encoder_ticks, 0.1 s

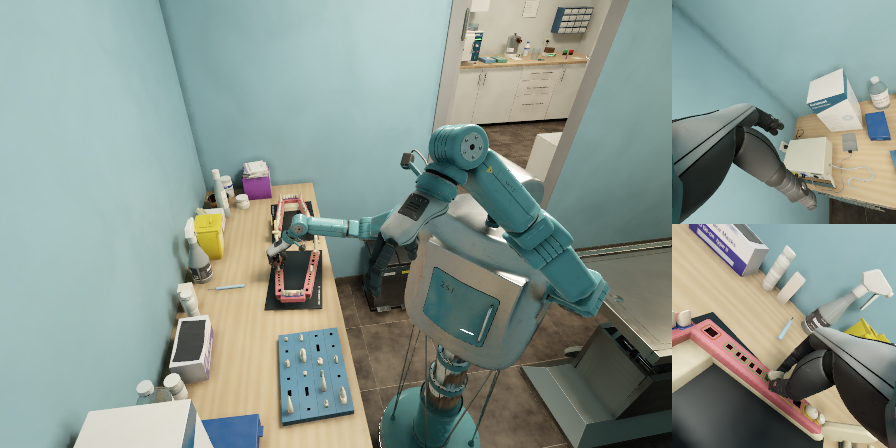R joints -23 40 54 82 48 -61 -8, 231 -718 83, -1 0 -100, 79 -62 0, 2, tips 16 34 125, 16 58 126, 6 45 64. L joints 139 -15 -66 19 71 -102 33, 485 -5 693, 8 0 -100, -100 0 -8, 96, tips 15 12 123, 21 -106 124, 4 -106 125. Torso joints 488. Base. Camera 873 234 1108, -59 -56 -58, -69 73 -1
1792,2506,2662,2981,2589,1352,1957,2,16,34,125,16,58,126,6,45,64,3626,1878,1292,2265,2853,884,2426,96,15,12,123,21,-106,124,4,-106,125,488,0,0,2048

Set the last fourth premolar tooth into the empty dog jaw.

1796,2502,2656,2972,2587,1362,1952,0,17,42,123,17,50,123,6,45,64,3625,1878,1292,2265,2853,884,2426,96,15,12,123,21,-106,124,4,-106,125,488,0,0,2048
